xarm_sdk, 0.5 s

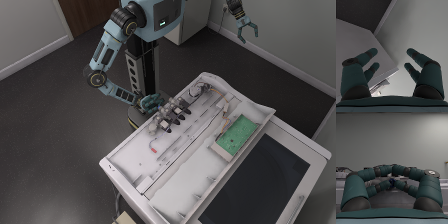R 336 -302 1016, 74 0 67, 0 -100 0, 0, tips 19 -7 108, 19 7 108, -19 12 110, -19 -12 110. L 400 440 1016, 76 -7 -65, 55 61 58, 60, tips 19 38 131, 19 -38 131, -19 -38 131, -19 38 131. Camera 776 -726 1902, -35 40 -84, 73 68 2
right.set_servo_cartesian([335.7, -302.3, 1015.7, -0.2, -48.0, -179.7])
right.set_gripper_position(0)
right.move_thumb(18.6, -6.6, 108.3)
right.move_index(18.6, 7.1, 108.3)
right.move_middle(-18.6, 11.9, 109.8)
right.move_ring(-18.6, -11.7, 110.0)
left.set_servo_cartesian([399.7, 440.0, 1016.4, 138.1, 29.8, 114.0])
left.set_gripper_position(455)
left.move_thumb(18.6, 38.2, 131.2)
left.move_index(18.6, -37.8, 131.2)
left.move_middle(-18.6, -37.5, 131.1)
left.move_ring(-18.6, 37.6, 131.0)

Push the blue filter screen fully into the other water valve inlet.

right.set_servo_cartesian([341.2, -303.0, 1015.3, -0.2, -48.0, -179.7])
right.move_index(18.6, 6.5, 107.9)
right.move_middle(-18.6, 7.8, 107.5)
right.move_ring(-18.6, -7.7, 107.7)
left.set_servo_cartesian([399.6, 439.7, 1016.5, 138.0, 29.7, 113.9])
left.set_gripper_position(459)
left.move_thumb(18.6, 38.4, 131.2)
left.move_index(18.6, -37.7, 131.2)
left.move_middle(-18.6, -37.6, 131.0)
